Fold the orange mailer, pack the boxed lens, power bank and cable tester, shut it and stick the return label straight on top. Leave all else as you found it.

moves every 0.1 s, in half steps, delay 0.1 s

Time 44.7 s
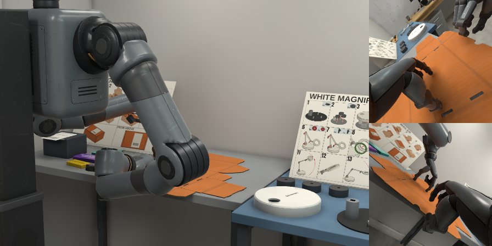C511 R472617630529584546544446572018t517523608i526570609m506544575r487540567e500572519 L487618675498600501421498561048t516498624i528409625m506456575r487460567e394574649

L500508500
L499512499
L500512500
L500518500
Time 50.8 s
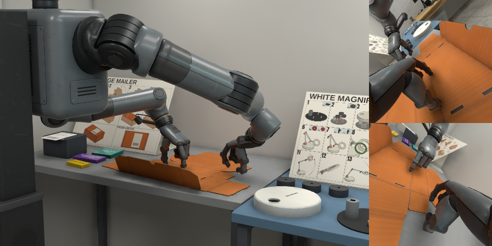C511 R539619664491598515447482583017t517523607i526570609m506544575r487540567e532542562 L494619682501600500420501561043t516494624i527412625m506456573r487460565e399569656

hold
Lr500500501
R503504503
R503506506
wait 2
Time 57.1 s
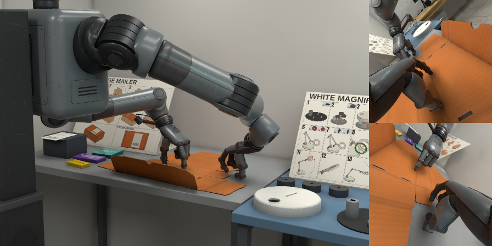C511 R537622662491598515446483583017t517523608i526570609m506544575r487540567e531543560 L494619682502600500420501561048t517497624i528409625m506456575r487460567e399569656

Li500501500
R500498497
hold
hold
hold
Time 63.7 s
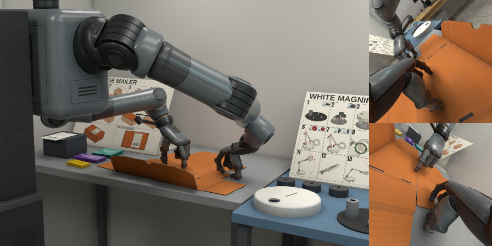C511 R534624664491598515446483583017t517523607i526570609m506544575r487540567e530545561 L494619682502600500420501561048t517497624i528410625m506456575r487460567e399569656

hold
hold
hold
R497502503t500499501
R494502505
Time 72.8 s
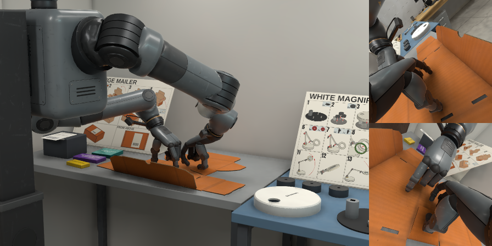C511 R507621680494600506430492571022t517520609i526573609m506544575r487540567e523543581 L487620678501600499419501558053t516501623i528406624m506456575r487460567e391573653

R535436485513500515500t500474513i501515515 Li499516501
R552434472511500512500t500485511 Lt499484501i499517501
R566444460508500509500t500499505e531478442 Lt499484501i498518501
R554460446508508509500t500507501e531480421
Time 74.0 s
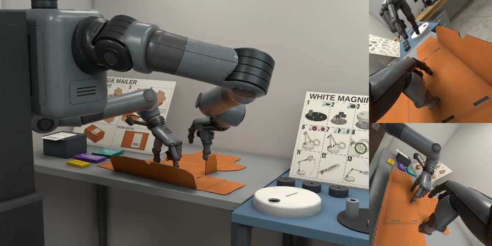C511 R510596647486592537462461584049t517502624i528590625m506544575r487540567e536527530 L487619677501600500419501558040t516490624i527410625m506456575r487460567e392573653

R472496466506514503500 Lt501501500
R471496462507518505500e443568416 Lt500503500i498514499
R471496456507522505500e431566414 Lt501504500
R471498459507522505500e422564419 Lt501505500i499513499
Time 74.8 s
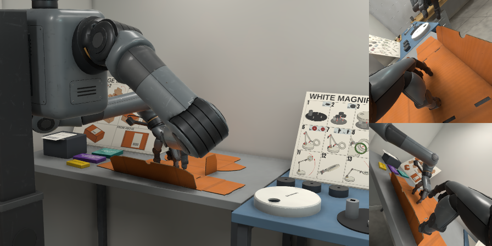C511 R498597628494586550489449586049t517502624i528590625m506544575r487540567e509550499 L488619677502600500419501559040t516492624i527414625m506456575r487460567e392573653

R503568516 Lt501509500i499507501
R502550514 L485546511t501510500i499506501
R501528510 Lt501511499i500505500
Lt501512499i500504500
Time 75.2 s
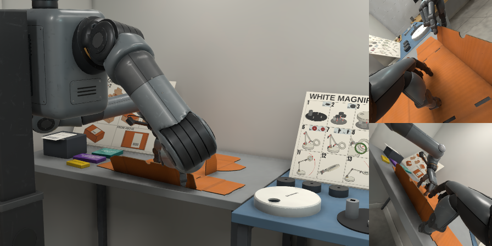C511 R498610630494586550490449586049t517502624i528590625m506544575r487540567e504557500 L488619677502600500419502559040t517492624i527414625m506456575r487460567e392573653

Lt501513499i500503500
Lt501513499i500502501
Lt501514499i500501501
L485546511i500501501
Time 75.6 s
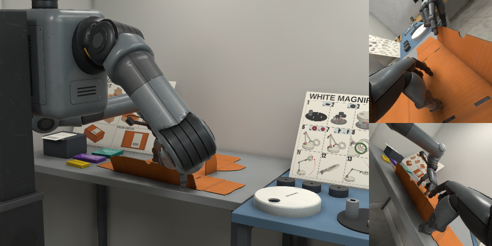C511 R498610630494586550489450586049t517502624i528590625m506544575r487540567e503558501 L488619678502600499419502559049t517500623i527412625m506456575r487460567e392573653

R505504509 Li500502500
R507506510 Lt500502499i500503500
R507506510499502501500 L491544505t500501499i500502500
Lt500499500i500502501
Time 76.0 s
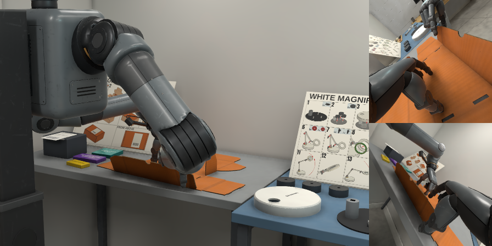C511 R498610631494586550490450586049t517502624i528590625m506544575r487540567e504558501 L487620678502600499419503559054t517504623i527411625m506456575r487460567e392573653

Lt500498500
R503502506500500500500 L491544505t500497501i500502501
Lt500496501
R514500512500496500500 Lt500495501
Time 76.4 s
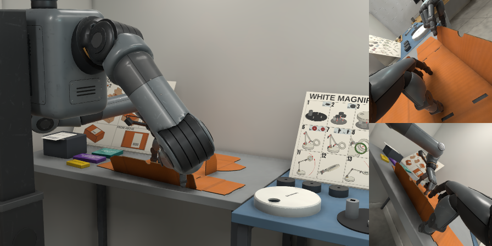C511 R498610631494586550490450586049t517502624i528590625m506544575r487540567e503559501 L487620678502600499419503559053t518503623i528410625m506456575r487460567e392573653

R527492524500492500500 Lt500494501
R532488538499484501500 Lt500493501
R529490547499476501500 L493544504t500492501
R522492548499472501500 Lt499492501
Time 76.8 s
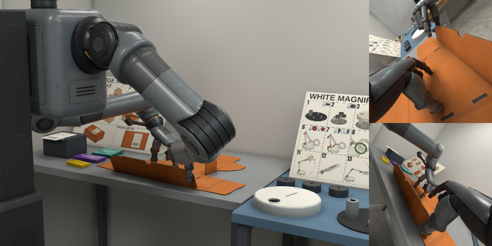C511 R502608636490586550482449584049t517502624i528590625m506544575r487540567e513553507 L487620678502600499419502558053t517502623i528409625m506456575r487460567e392573653

R513494545499472501500t500501500 Lt499491501
R508496544498472504500
R502498541497470508500e555424603 Lt499490501
R495500537494468511500t499503500e539438603 Li500504501
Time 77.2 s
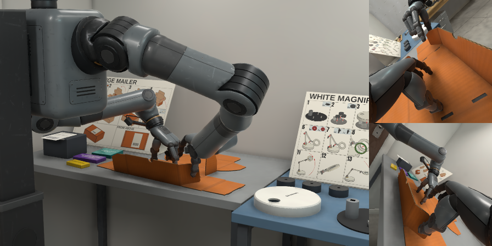C511 R502606644478586545465449579050t518500623i528590625m506544575r487540567e533536526 L487620678502600499419502558052t517501623i528408625m506456575r487460567e391573653

R487504533491464514500e526452606 Lt499489501i500505501
R484506530489464515500t499504500 Lt499489500
R480508529488464516500
R477510526488464516500 Li499506500
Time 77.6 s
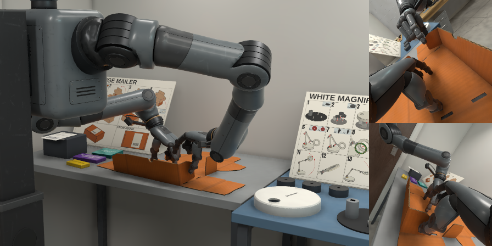C511 R499606649460586532451450571049t517502623i528590625m506544575r487540567e539525547 L486620678502600499419502558052t517500623i528408625m506456575r487460567e391573653

R476512524486466518500 Lt498489501
R472514523485468516500t499502501 Lt498488501i499507501
R468516518484470518500 Li499508501
R464520514484474518500 Lt498487501i499508501
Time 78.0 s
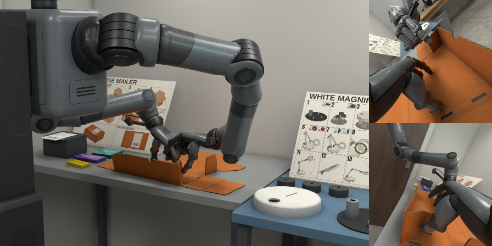C511 R492608652444582511440450562048t516503624i528590625m506544575r487540567e536525566 L487620678502600499419502558052t517500623i528408625m506456575r487460567e391573653

R464520505490484509500t500501500
R469516498t501501500 Lt498486501i499509501
R485512498t501500500
Lt498485501
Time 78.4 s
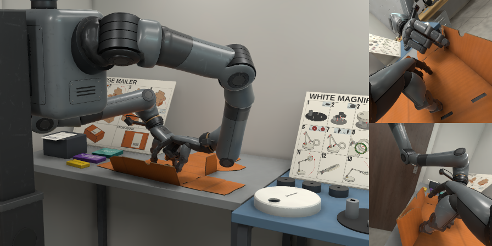C511 R484611651439579500436450559047t516503624i528590625m506544575r487540567e532528575 L486620678502600499419502558052t517500623i528408625m506456575r487460567e391573653

R504504507t501500500 Li499510501
R504504507 Lt498484501
Rt501500500
Li499511501
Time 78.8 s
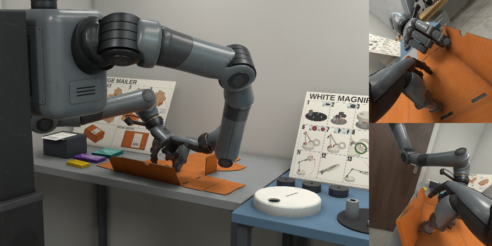C511 R483611651439579501437450559048t516503624i528590625m506544575r487540567e532528575 L486620678502600499418502558051t517500624i528408625m506456575r487460567e391573653

R507506505
Rt501500500 Li499512501
Lt498484500
Rt501499499 Lt498483500
R504506504 Li499512501
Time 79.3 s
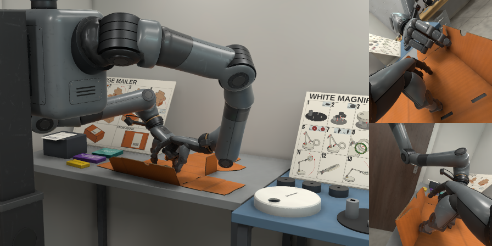C511 R484611651439579501437450559047t517503624i528590625m506544575r487540567e532528575 L487620678502600499418502558051t517500624i528408625m506456575r487460567e391573653

hold
R510496505501506499500t501503496i500495493 Lt499486500i499512500
R519480507507514493500t500509490i499489486 Lt500487500i499512500
R522470504515518487500t500512485i499489485 Lt500489500
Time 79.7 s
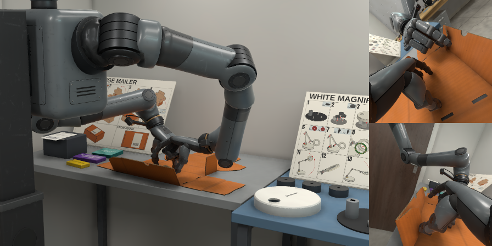C511 R484610651439579502437450560046t517503622i527588624m506544575r487540567e533528573 L487619678501600500419501558045t516495623i528409625m506456575r487460567e391573653

R521470500518520481500t500511488i499490490 Lt500491501
R520472495519518480500t500510493i499491496 Lt500493501
R522474494521518478500t500502500i500499499 Lt500496501i499510501
R527470489518518481500t501509498i499491497m500500498r500500498 Lt500498501
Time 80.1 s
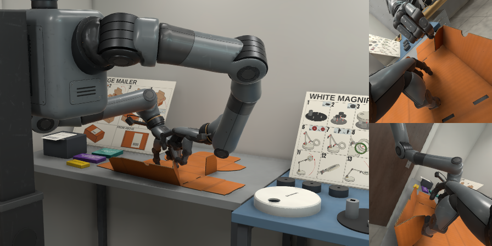C511 R489603650452585521439450562025t517517608i526574609m506544575r487540567e538522559 L487619678501600500419501558041t516491624i527411625m506456575r487460567e392573653

R534464481514518485500t502516496i499485494m500500497r500500497 Lt500499500i499509501
R547466471506516489500t500500499i500499500m500500501r500500501 Lt501500500
R564482461498514491500t499497500i500502502m500500502r500500502e499456442 Lt501501500
R574506463490508492500t499494502i501507504m500500502 Lt501502500i499508500
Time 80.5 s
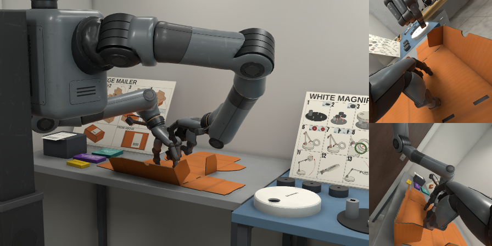C511 R496595645467587536441451565008t518529606i525563605m506544573r487540565e539517542 L487619678501600500419501558041t516491624i527412625m506456575r487460567e392573653

R579536472486502491500 Lt501503500i499507500
R583556479482498486500 Lt501504500
R583558482481496485500 Lt501504500i499506501
R582558480481496485500 Lt502505500i500505501
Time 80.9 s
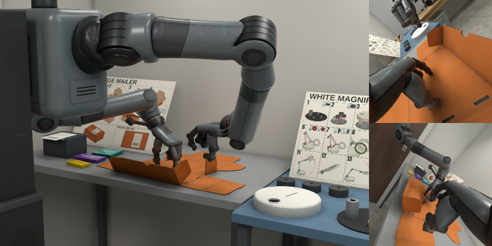C511 R513600636476592530440462570017t517523608i526569609m506544575r487540567e539511539 L488619678502600500419501559041t516492624i527412625m506456575r487460567e392572653

R583558479482496486500
R573558483484496488500 Lt502506500i500504501
R557556489485498489500 Lt502507500
R537552496490500492500 Lt502508500i500503500
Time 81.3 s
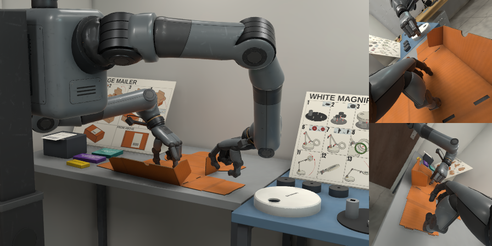C511 R531613630485597517434477572017t517523608i526569609m506544575r487540567e540513545 L488619678502600500419502559041t516492623i527412625m506456575r487460567e392572653

R515548502 Lt502509500i500502500
R503534506
R501516507 Lt502510500i500501501
Lt502511499
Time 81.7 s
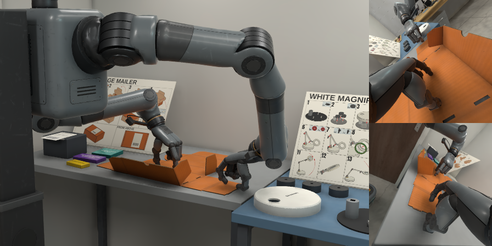C511 R535622628488598513434482573017t517523608i526569609m506544575r487540567e539518549 L488619678502600500419502559042t517493624i527413625m506456575r487460567e392572653

Li500499500
Lt502511499
Lt502510499
Li500499500
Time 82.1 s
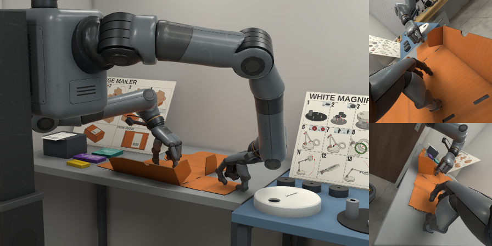C511 R535622629488598513434482573017t517523608i526569609m506544575r487540567e539518549 L487619678502600499419502559045t517495623i527412625m506456575r487460567e392572653

R504506510
R505510512 Li500498500
R505512509
R505512506 Li500498500
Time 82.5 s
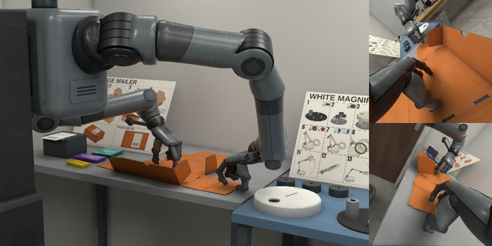C511 R535623629488598513434482573017t517523608i526569609m506544575r487540567e539518550 L487619678502600500419502559045t517496623i527411625m506456575r487460567e392572653

R503512506 Li500497501
R501512507 Lt501509500
R503504506 Lt501507500
Lt500503500i500498500
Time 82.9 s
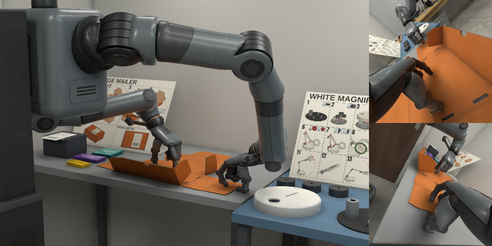C511 R535624629488598513434482573017t517523607i526569609m506544575r487540567e539519550 L487619678502600499419502559050t518500623i528410625m506456575r487460567e392572653

Lt500503499
Lt500502499
R503504506
Lt499501500
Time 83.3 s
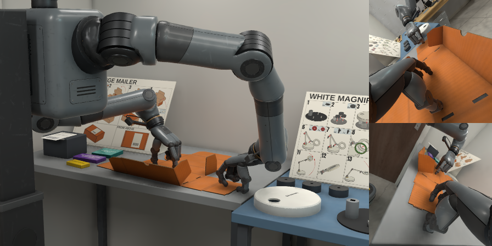C511 R535624629488598513434482573017t517523608i526569609m506544575r487540567e539519550 L487620678502600499419502559050t518499623i528409625m506456575r487460567e392572653

R503504506 Lt499500500
R498506510
R494506514 Lt499499500
R491508514 Lt499498501
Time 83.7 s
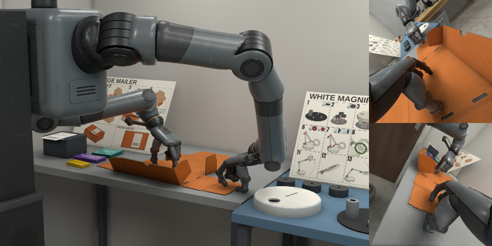C511 R535624630488598513434482573017t517523608i526569609m506544575r487540567e539519550 L487620678502600499419502559050t518499622i528409625m506456575r487460567e391572653

R491508514 Lt499498501i500501500
Lt499497501i500501500
hold
hold
